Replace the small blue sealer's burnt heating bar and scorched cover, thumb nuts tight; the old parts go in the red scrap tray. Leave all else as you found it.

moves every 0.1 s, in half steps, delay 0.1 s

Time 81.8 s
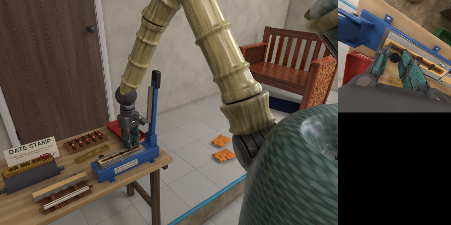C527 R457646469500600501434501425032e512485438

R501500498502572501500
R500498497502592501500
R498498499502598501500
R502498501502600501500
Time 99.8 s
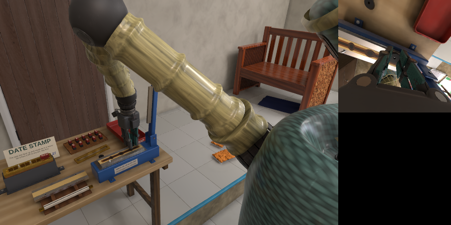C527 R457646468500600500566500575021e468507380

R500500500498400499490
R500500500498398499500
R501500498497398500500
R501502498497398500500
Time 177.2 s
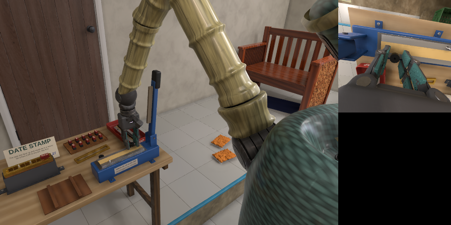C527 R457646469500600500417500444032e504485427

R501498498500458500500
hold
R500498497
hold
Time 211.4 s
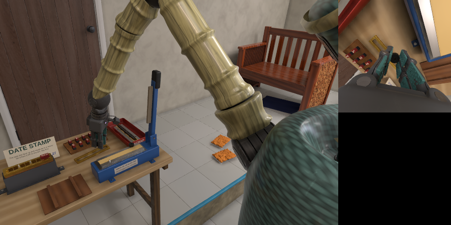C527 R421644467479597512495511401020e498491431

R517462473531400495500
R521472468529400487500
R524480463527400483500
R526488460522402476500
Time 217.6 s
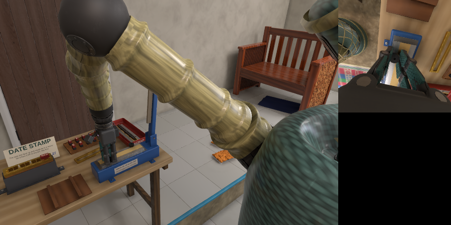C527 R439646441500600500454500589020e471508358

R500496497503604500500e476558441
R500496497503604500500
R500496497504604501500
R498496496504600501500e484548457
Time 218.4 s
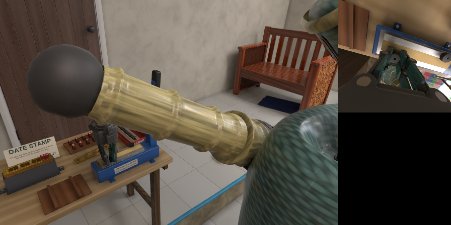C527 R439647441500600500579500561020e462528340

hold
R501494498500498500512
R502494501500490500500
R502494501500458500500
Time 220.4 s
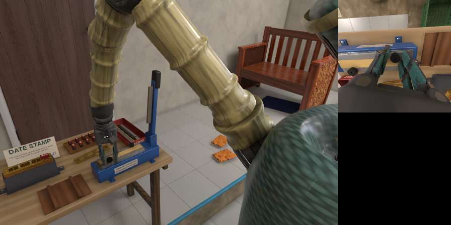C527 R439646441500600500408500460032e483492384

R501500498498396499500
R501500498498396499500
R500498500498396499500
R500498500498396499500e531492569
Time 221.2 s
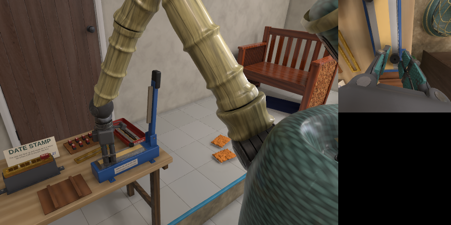C527 R439646441500600500540500408032e497486417

R500500500498396499500
R501500498498398499500
R501500498498396499500e530514568
R500500500500396500500
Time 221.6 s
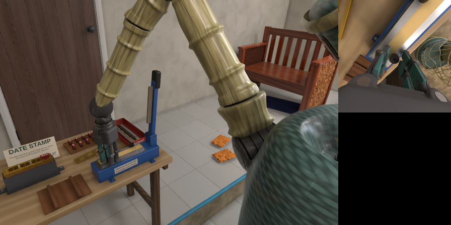C527 R440646442501600499593499463032e504488433

R500500497500398500500
R500500497498396499500
R501500498498398499500
R500500500497410500500
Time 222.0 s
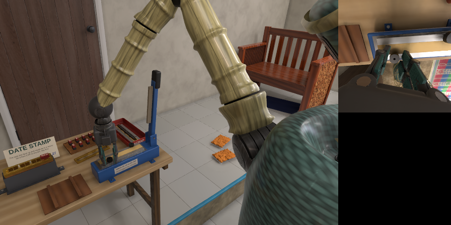C527 R440646441501600500592499539032e511492449

R501500498498428499500
R501500498500460500500
R500500497500486500500
hold
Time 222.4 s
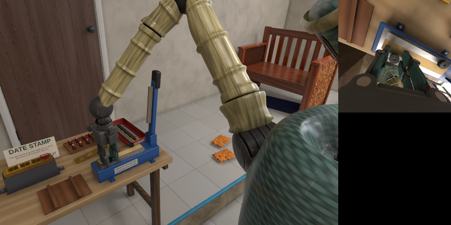C527 R439646442500600500567500575032e516498461

hold
R500500500500504500481
R500500500502510501500
R500498500502540501500
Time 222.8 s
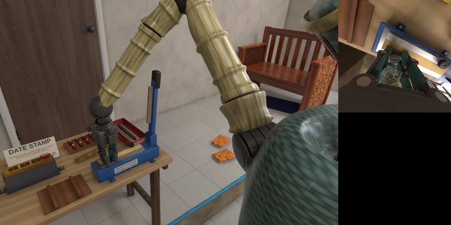C527 R439646441501600500568500573020e516498461

R502498501502574501500
R502498501502596501500
R502498501502604501492
R502498501503606500500
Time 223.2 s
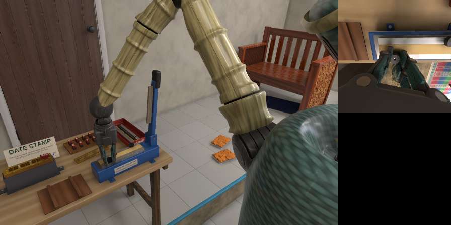C527 R439646441500600499596500527019e512493451

R502498501503606500500
R502496501503606500500
R502496501503606500500
R502496501504606501500
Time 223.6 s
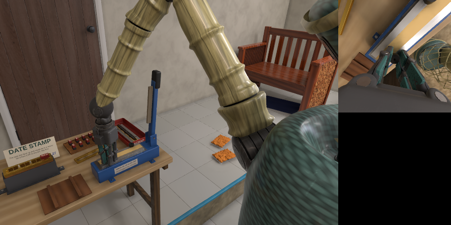C527 R439646441500600498587499451019e505488435

R502496501506606499500
R502496501504606498500
R502496501503606500500
R502494501503608500500
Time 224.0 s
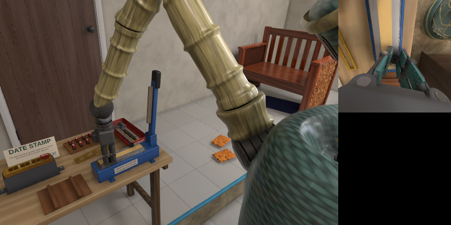C527 R439646441500600499528499404019e498486419

R502494501503608500500
R502494501506606499500
R502494501506606499500e460514402
R502494501503606500500
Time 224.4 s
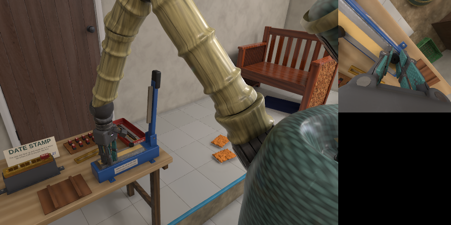C527 R439647441500600499452499412019e491487404

R502494501503606500500
R502492501503606500500
R502492501506608499500e458534398
R502492501506606499500e457540395
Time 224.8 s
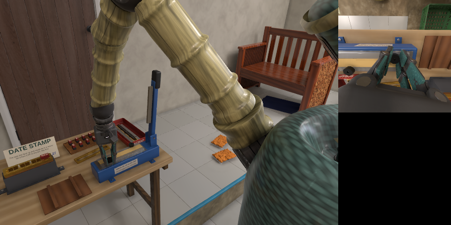C527 R439647441499600498404499472019e484491388

R502492501503606500500e458546401
R502492501503606500500e462550406
R502490501503606500500
R502490501504606501500
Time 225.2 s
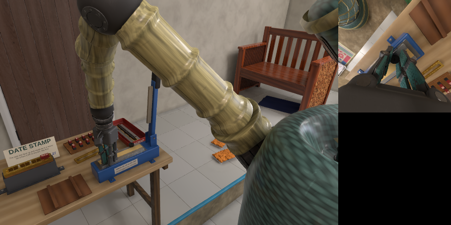C527 R439647441499600499412500548019e476500369

R500490500506606499500
R500490500503606500500
R500490500503606500500e473558431
R500490500504606501500e475558435
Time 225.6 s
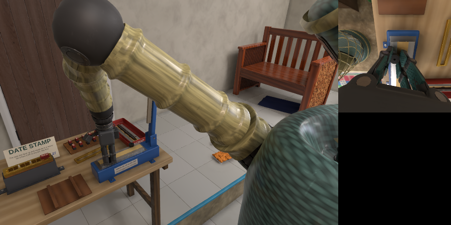C527 R439647441500600499472501596019e469511355

R500490500504606501500e479554443
R500490500504606501500e483550451
R500490500504602501500e486548455
R500490500504590501500e490540463
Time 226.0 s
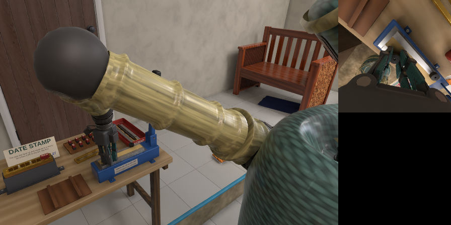C527 R439647441500600499548501588019e464523345

R501488498504572501500e494532471
R501488498503542500500e498520479
hold
hold
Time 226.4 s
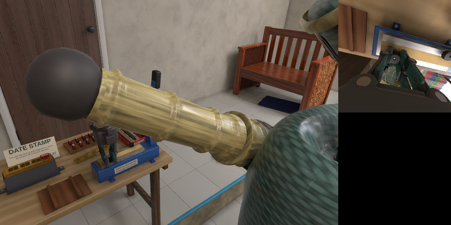C527 R439647441500600499581500559019e462529340

hold
R500490500502498501512
R500490503502490501500
R503490502501458498500
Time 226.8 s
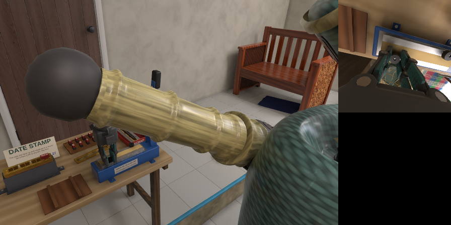C527 R439647441499600500580501560030e462529340

R503500500500426497500e509472519
R500502500500408497500
R500500500498398499500e517456534
R503500500498396499500
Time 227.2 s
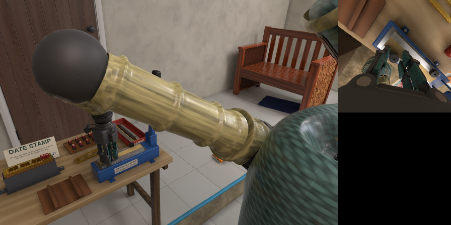C527 R439646442500600500536500593032e464523343

R503500500498396499500e521452542
R500498500498396499500
R500498500498396499500e524450552
R500500500498396499500
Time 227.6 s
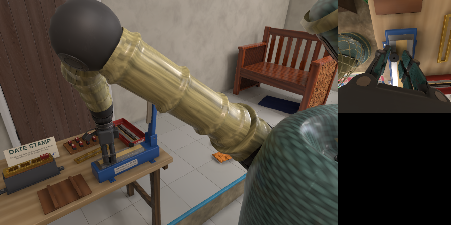C527 R439646442500600500460500592032e468513353

R501500498498396499500
R500500500498394499500e531450567
R502500501498396499500
R501500498498396499500
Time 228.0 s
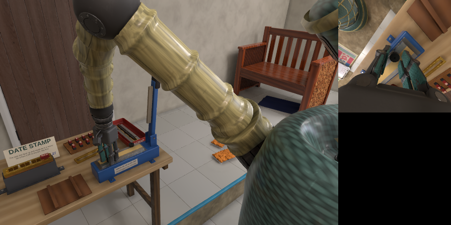C527 R439646442500600500407500536032e475502366

R501498498498396499500e537458576
R500498500498394499500
R500500500498396499500
R500500500498396499500e534474576
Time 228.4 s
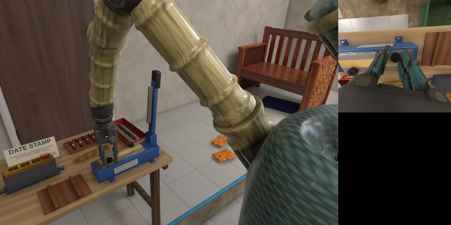C527 R439646442500600500408500460032e482493383

R501500498498396499500
R501498498498396499500
R501498498498398499500
R500500500497396500500
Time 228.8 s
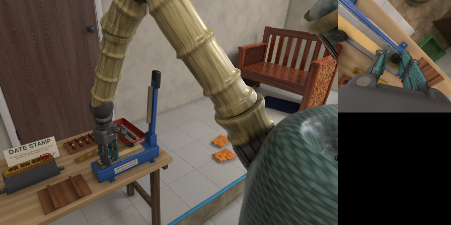C527 R440646442500600500464500407032e489488400

R500502500498396499500e531494569
R500500500498398499500
R500498497498396499500
R501498498500396500500
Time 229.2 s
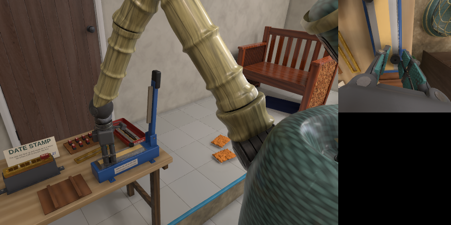C527 R439646442501600500540499408032e496486416

R501500498500398500500
R501502498498398499500e529510570
R500500497498396499500
R500500500498396499500
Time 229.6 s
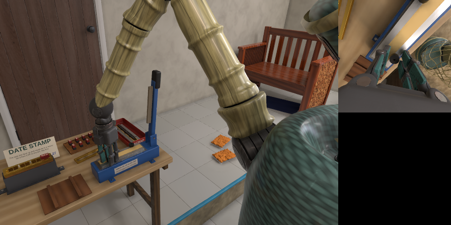C527 R440646442500600500593500463032e503487431

R500500500498398499500
R501500498498398499500
R500500497498398499500
R501500498498410499500
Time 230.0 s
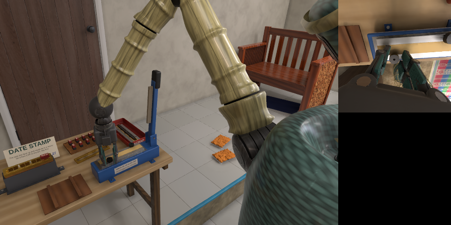C527 R439646442500600500592500539032e511492448

R500500500500428500500
R500500497499460502500
R500500497500486500500
hold
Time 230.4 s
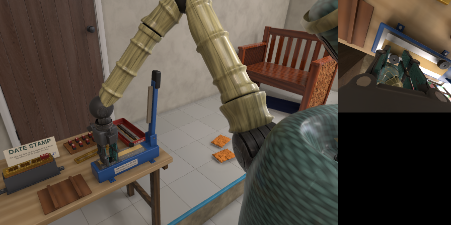C527 R439646442500600500567500574032e516498460

R501500498
hold
hold
R501500498500502500481
R501500498500510500500
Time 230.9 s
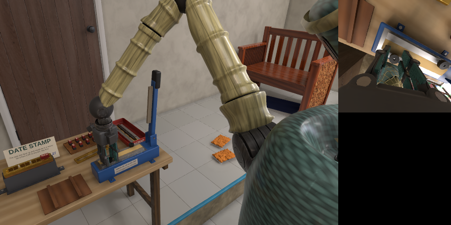C527 R439646442500600501567500574032e516498460

R501500498500542500500
R502500501500574500500
R500500500500594500500
R502500501503604500500
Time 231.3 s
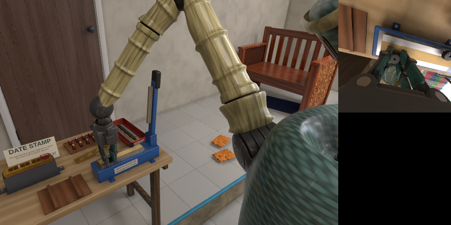C527 R439646441500600500585500552020e513495454

R502498501503606500490
R502498501503606500500
R502498501503606500500
R502498501503606500500
